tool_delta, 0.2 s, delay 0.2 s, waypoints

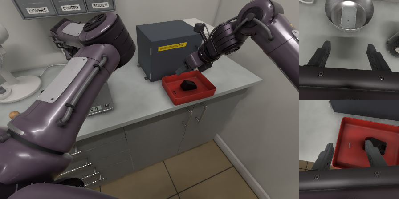R 147 320 485, -33 80 50, 82 -2 57, 60. L -355 387 668, -22 73 65, 94 0 33, 69. Camera 481, 0 72 70, 100 0 0

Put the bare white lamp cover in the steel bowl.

done
